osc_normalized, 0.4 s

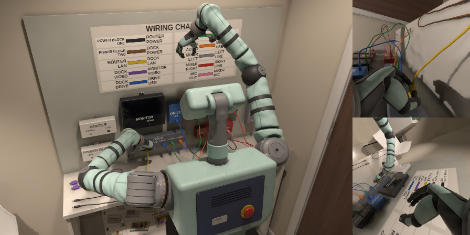R 524 -81 621, 45 -30 -84, 28 94 -19, 31, tips 13 17 105, 17 61 105, 4 61 105. L 614 107 97, 59 0 -81, 9 99 6, 4, tips 16 -27 91, 15 -49 92, 6 -38 53. Base. Camera -510 346 921, 82 -30 -48, -34 -94 1

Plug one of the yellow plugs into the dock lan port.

[0.000, 0.000, 0.000, 0.000, 0.000, 0.000, 0.24, 0.000, 0.000, 0.000, 0.000, 0.000, 0.000, 0.000, 0.000, 0.000, 0.018, 0.000, -0.007, 0.000, 0.000, 0.000, 1.00, 0.000, 0.000, 0.000, 0.000, 0.000, 0.000, 0.000, 0.000, 0.000, 0.000, 0.000, 0.000]
